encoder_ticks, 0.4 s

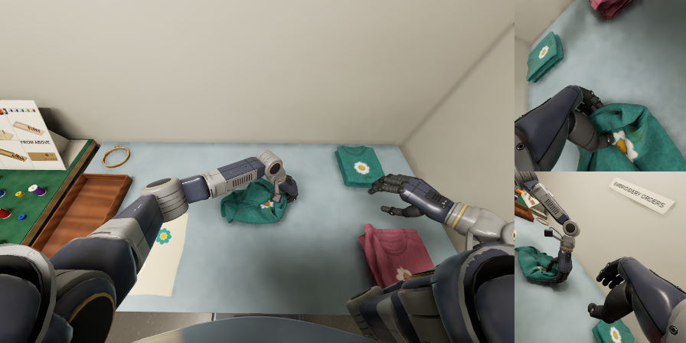R joints 82 13 -16 109 81 -113 -63, 340 -338 262, 39 33 -86, 67 55 50, 44, tips 15 17 124, 21 76 125, 4 76 125, -13 76 122, -28 78 109. L joints -1 52 -77 58 63 -59 -32, 452 -96 42, -2 24 -97, -8 97 24, 50, tips 15 -14 125, 21 -80 126, 4 -79 125, -13 -80 122, -28 -82 110. Torso joints 684. Base. Head 0 55. Camera 105 -2 734, 57 0 -82, 0 -100 0
2976,2201,1865,3293,2970,767,1333,44,15,17,124,21,76,125,4,76,125,-13,76,122,-28,78,109,2038,2636,1171,2703,2763,1376,1688,50,15,-14,125,21,-80,126,4,-79,125,-13,-80,122,-28,-82,110,684,0,0,2048,2048,2674

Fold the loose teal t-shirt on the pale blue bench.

2976,2201,1865,3293,2970,767,1333,44,15,17,124,21,77,125,4,76,125,-13,77,122,-28,79,109,2052,2643,1178,2735,2765,1358,1697,50,15,-14,125,21,-80,126,4,-79,126,-13,-80,122,-28,-82,110,684,0,0,2048,2048,2674
